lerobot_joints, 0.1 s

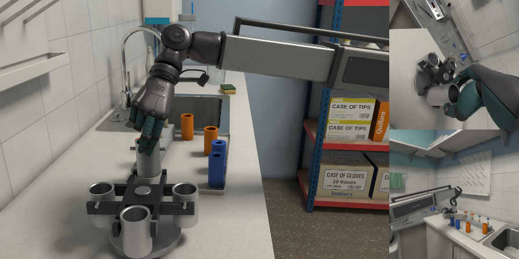R joints -4 98 228 37 -78 -93, 803 165 177, 34 1 -94, 1 100 2, 45, tips 14 17 122, 23 77 123, 6 77 123, -8 28 64, -17 31 56. Torso joints 680. Base. Camera 691 819 465, 2 -93 -37, -100 -2 0
{"j1.pos": -4.1, "j2.pos": 98.0, "j3.pos": 227.8, "j4.pos": 37.3, "j5.pos": -77.8, "j6.pos": -93.3, "grip.pos": 48, "thumb_x.pos": 13.9, "thumb_y.pos": 16.9, "thumb_z.pos": 122.0, "index_x.pos": 23.3, "index_y.pos": 77.0, "index_z.pos": 123.0, "middle_x.pos": 5.8, "middle_y.pos": 76.6, "middle_z.pos": 122.9, "ring_x.pos": -8.1, "ring_y.pos": 28.4, "ring_z.pos": 64.2, "little_x.pos": -17.0, "little_y.pos": 30.7, "little_z.pos": 56.3, "t1.pos": 680.5, "forward.pos": 0.0, "left.pos": 0.0, "turn_left.pos": 0.0}

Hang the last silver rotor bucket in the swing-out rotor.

{"j1.pos": -4.1, "j2.pos": 96.6, "j3.pos": 225.1, "j4.pos": 37.5, "j5.pos": -76.6, "j6.pos": -94.3, "grip.pos": 32, "thumb_x.pos": 16.1, "thumb_y.pos": 41.0, "thumb_z.pos": 115.9, "index_x.pos": 22.4, "index_y.pos": 66.7, "index_z.pos": 121.2, "middle_x.pos": 5.7, "middle_y.pos": 61.9, "middle_z.pos": 118.7, "ring_x.pos": -7.7, "ring_y.pos": 29.0, "ring_z.pos": 63.2, "little_x.pos": -15.9, "little_y.pos": 30.8, "little_z.pos": 57.1, "t1.pos": 680.5, "forward.pos": 0.1, "left.pos": 0.0, "turn_left.pos": 0.0}
